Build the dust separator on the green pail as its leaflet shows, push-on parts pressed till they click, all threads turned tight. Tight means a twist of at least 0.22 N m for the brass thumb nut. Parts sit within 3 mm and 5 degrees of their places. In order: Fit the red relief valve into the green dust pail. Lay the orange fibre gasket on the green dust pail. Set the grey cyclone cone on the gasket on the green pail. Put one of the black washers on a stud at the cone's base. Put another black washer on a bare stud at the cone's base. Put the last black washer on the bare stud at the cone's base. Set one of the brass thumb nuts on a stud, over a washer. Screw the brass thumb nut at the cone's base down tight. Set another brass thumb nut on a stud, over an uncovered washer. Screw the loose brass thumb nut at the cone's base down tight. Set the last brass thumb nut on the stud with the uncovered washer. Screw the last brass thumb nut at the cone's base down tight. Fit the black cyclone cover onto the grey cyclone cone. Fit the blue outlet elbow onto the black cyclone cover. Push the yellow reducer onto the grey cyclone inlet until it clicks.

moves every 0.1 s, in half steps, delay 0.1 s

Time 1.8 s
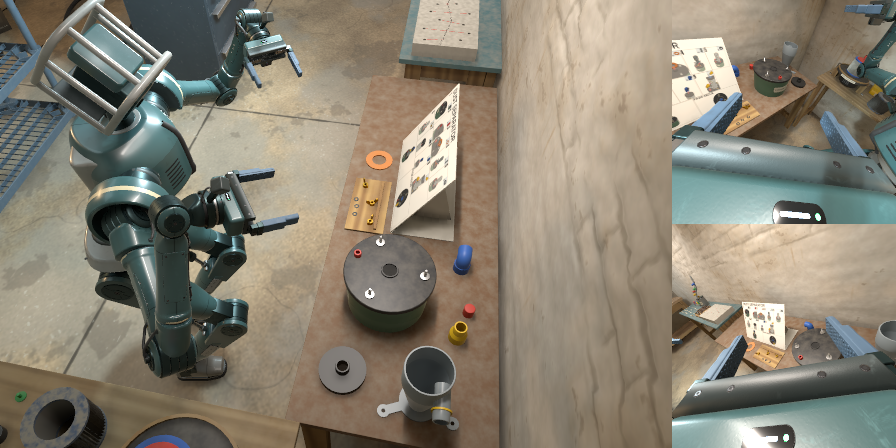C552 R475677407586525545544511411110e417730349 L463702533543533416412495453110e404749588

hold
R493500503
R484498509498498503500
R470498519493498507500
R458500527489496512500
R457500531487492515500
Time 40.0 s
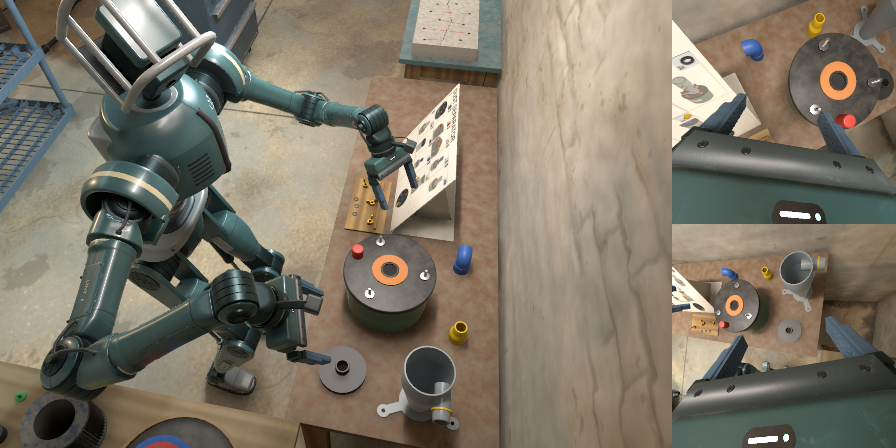C552 R496698348554582519514514402110e398686323 L541742458533586461424500435100e481727533

R533514547487482501500e554504506
R530508542487484501500e547500505
R522506535490488500500e537498506
R517502528493490500500e528496505
R511502520493492500500e519496504
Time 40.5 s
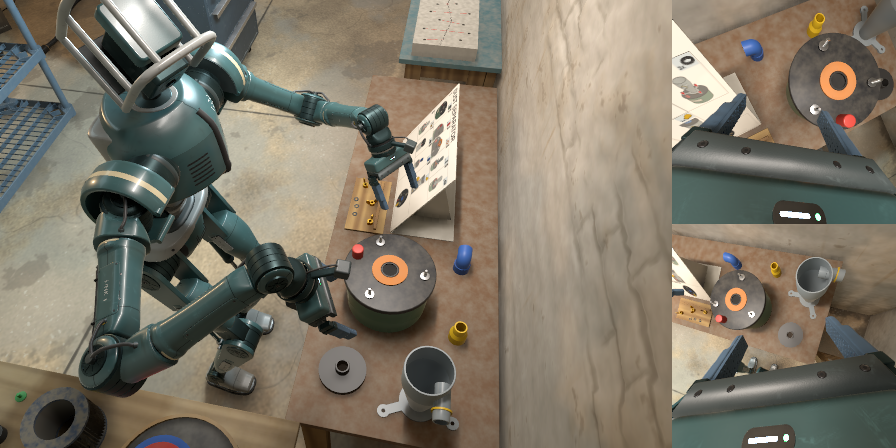C552 R504701360550584518528504404110e412687324 L541742458533586461424500435100e481727533

R508502510e515496503
hold
hold
hold
hold
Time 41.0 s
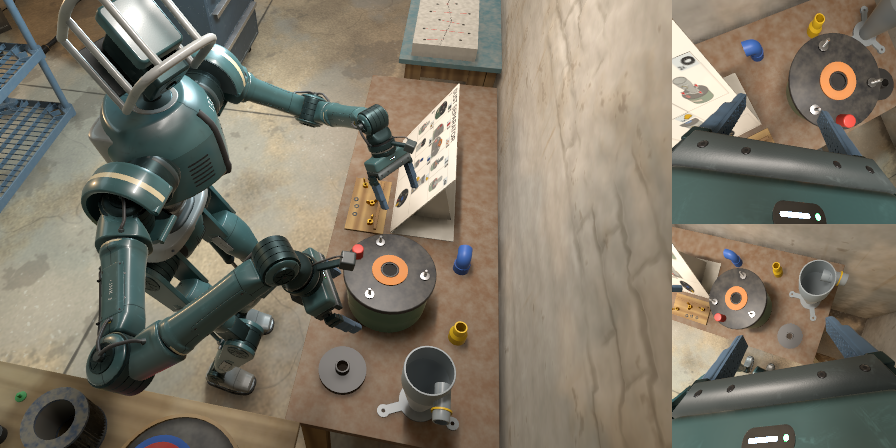C552 R505701362550585517530501405110e415686325 L541742458534586461424500435100e482728533

R506510499500498500500
R515522496500494500489
R529538493501488498500
R542552492501484498470
R551564489501478498500
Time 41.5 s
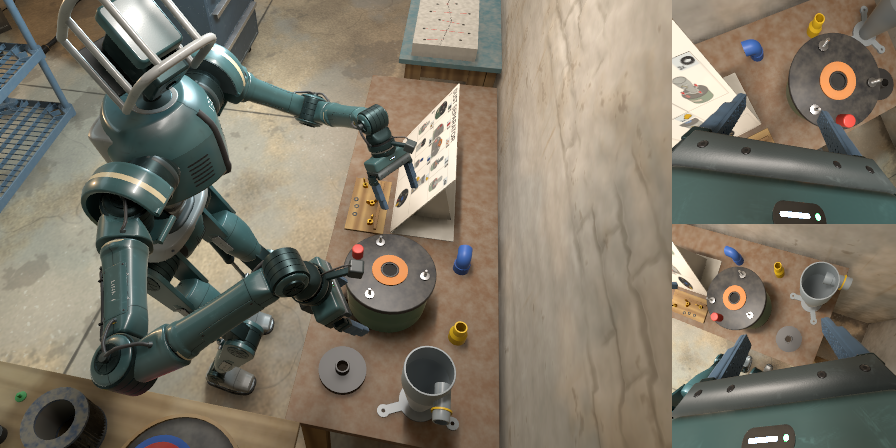C552 R509707361549585520536501407095e416688325 L541742458534586461424500435100e482728533

R557570488499472497460
R557570488501470496500
R557568491502472497464
R558568493502472497500
R557568495499470497480
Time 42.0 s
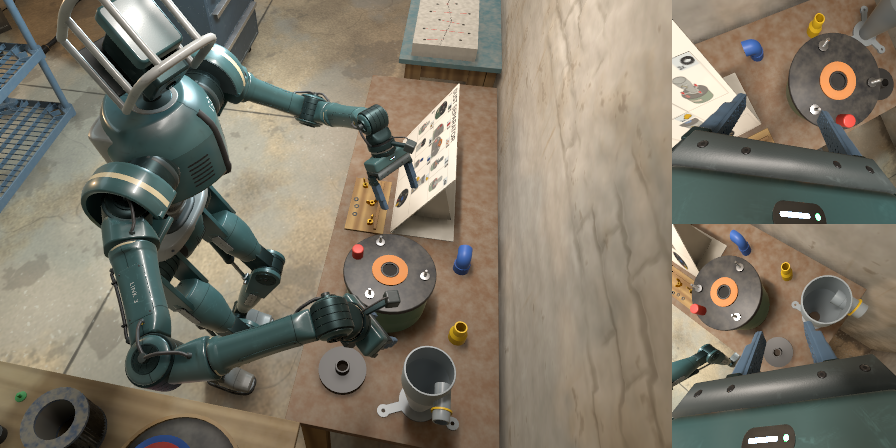C552 R525725358544583533558501419050e426695329 L541742458534586461424500435100e482728533

R554564496499472497500
R548556497501476496500
R538540497499482497500
R523524499501490498500
R510510500501496498500
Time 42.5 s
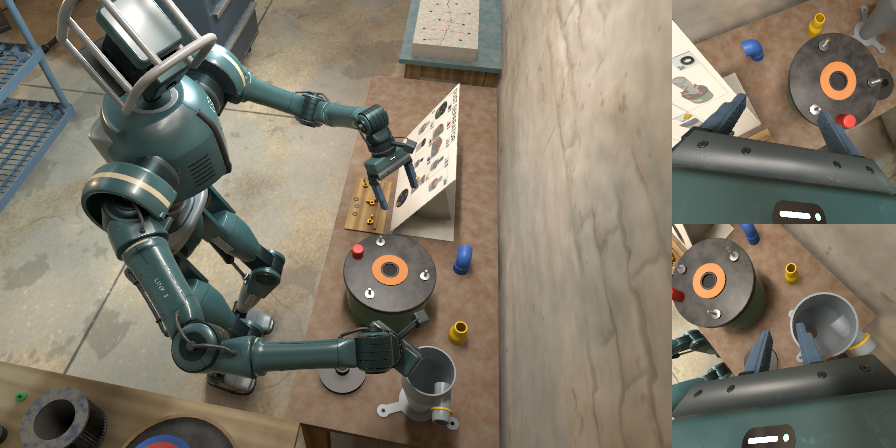C552 R538740357538582543575500434034e441701338 L541742458533586461424500435100e482728533

R503504499
hold
hold
R503502499
R507508500
R509522501499498502500
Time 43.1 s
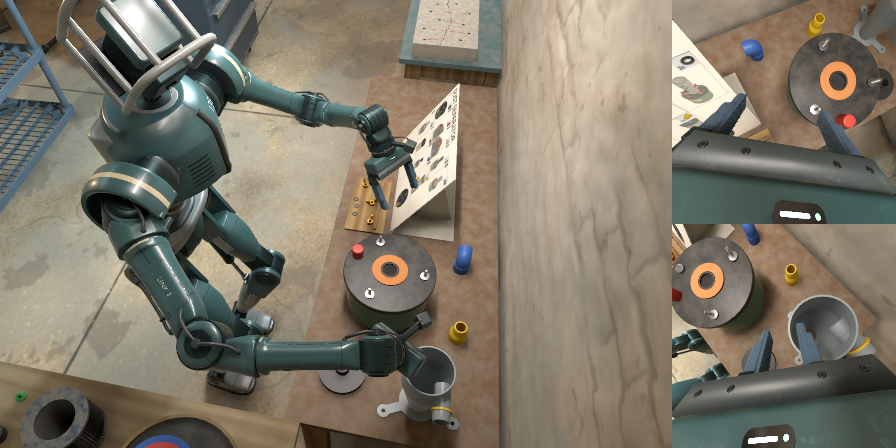C552 R539741357538582544575500434034e443702340 L541742458533586461424500435100e482728533

R508534503
R504542501500500500500
R500542500
R500536500
R500530500
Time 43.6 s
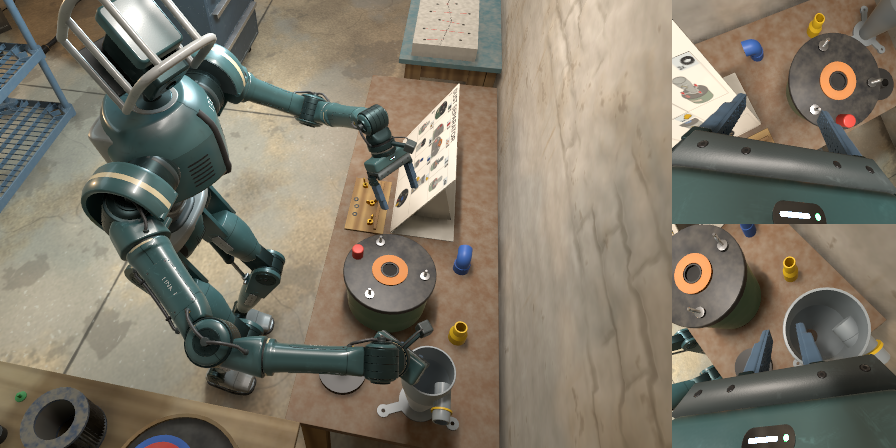C552 R540751357537582544576500435034e445705342 L541742458533586461424500435100e482728533

R500520500
R500514500
hold
hold
R500500500500500500466
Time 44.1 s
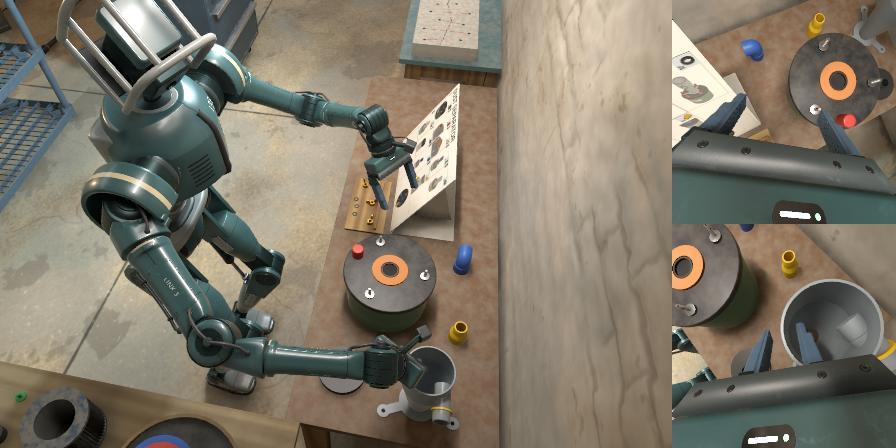C552 R540755357537582544576500435034e445707343 L541742458533586461424500435100e482728533

hold
hold
hold
hold
hold
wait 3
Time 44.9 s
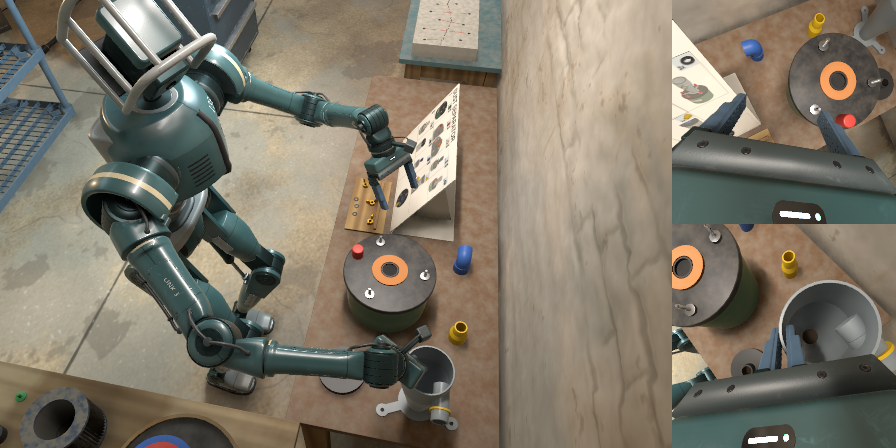C552 R540755357537582544576500435007e445707343 L541742458533586461424500435100e482728533

hold
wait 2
R500492500
R500484500
R496464499500504500500
R489448498498512499500
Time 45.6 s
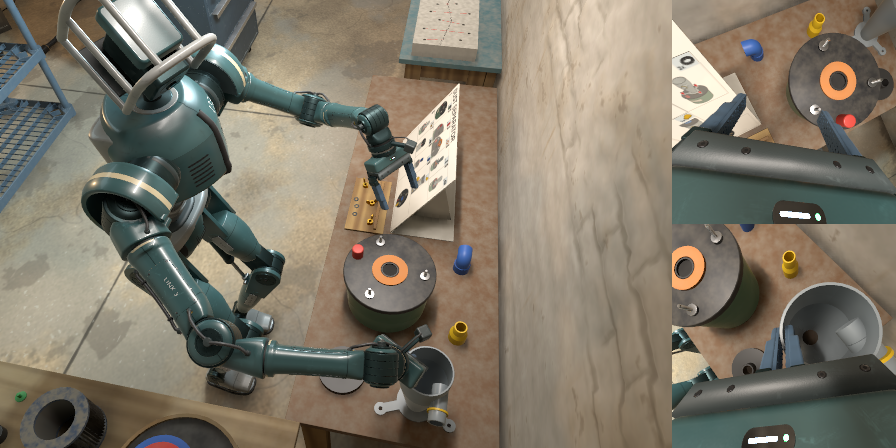C552 R540754357537582544576501435006e445706343 L541742458533586461424500435100e482728533

R483432493498520496500
R476424493499526497500
R470420491501530498500
R467422492501530498500
R467422492498532499500
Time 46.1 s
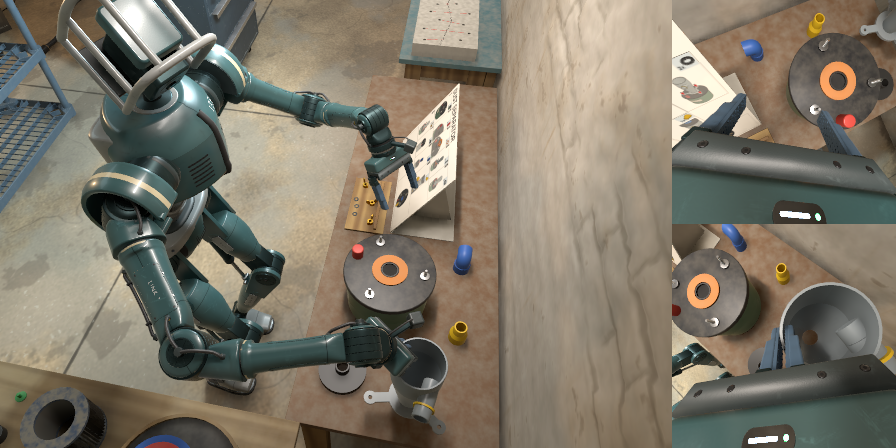C552 R534736356545582535561500421006e435701334 L541742458533586461424499435100e482728533

R467422492498532499500
R464422492501532498500
R461422490501532498500
R459424489498532499500
R459426489498532499500
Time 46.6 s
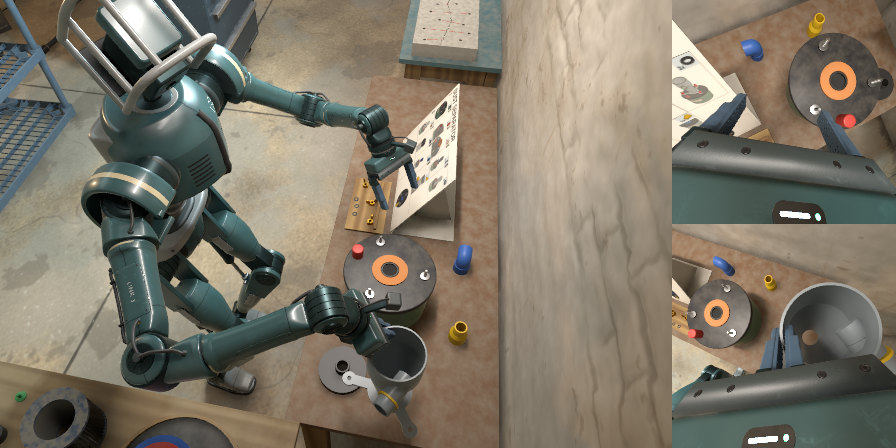C552 R524716353554582520535501406006e424693328 L541742458533586461424499435100e482728533

R456426490500532500500
R455428488500532500500
R452430489498532499500
R451432491498530499500
R452438489498528499500
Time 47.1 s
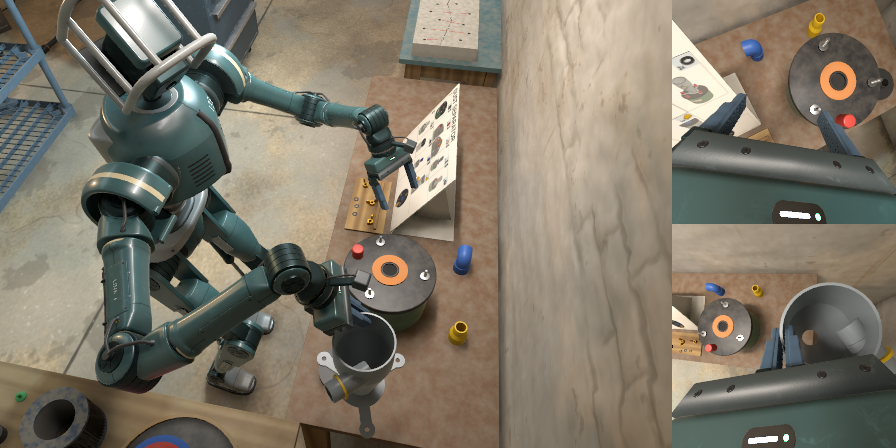C552 R512696350557582503505500400006e418686325 L541742458533586461424500435100e482728533

R456446490498526499500
R467462492500520500500e489482498
R478476497500512500500
hold
R498496499
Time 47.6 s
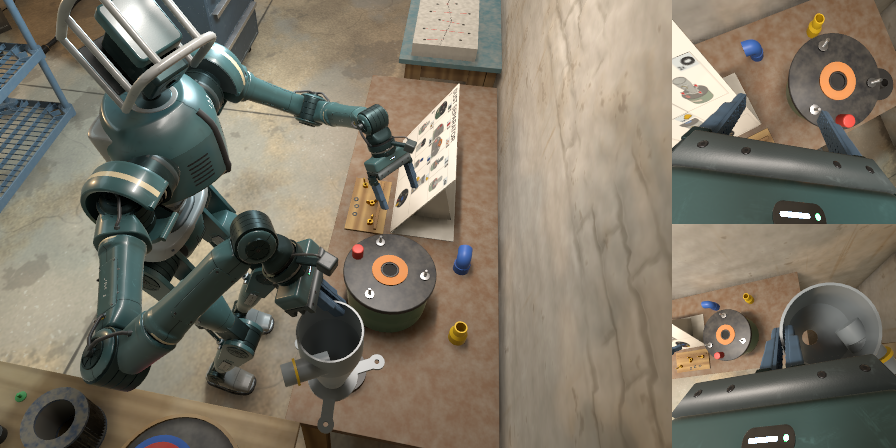C552 R502684348557582491484501401006e415681325 L541742458533586461424500435100e481727533

hold
hold
hold
B500503500
B498507500
B496513500
